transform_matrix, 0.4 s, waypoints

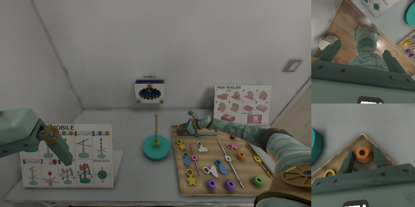R 541 -445 26, 64 40 -66, 53 -85 0, 47. L 326 124 398, 0 0 -100, 0 -100 0, 110. Base. Head -27 34. Camera 137 -41 615, 73 -38 -57, -46 -89 0
right matrix: 0.559 0.530 0.638 0.541 0.346 -0.848 0.401 -0.445 0.753 -0.003 -0.658 0.026; gripper: 0.047
left matrix: 1.000 0.001 -0.004 0.326 0.001 -1.000 0.003 0.124 -0.004 -0.003 -1.000 0.398; gripper: 0.110
base: 0.000 0.000 0.000
head: -0.478 0.600

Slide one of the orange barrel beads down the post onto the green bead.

right matrix: 0.559 0.528 0.639 0.541 0.347 -0.849 0.398 -0.445 0.753 -0.001 -0.658 0.025; gripper: 0.007
left matrix: 1.000 0.001 -0.004 0.325 0.001 -1.000 0.003 0.124 -0.004 -0.003 -1.000 0.398
base: 0.000 0.000 0.001
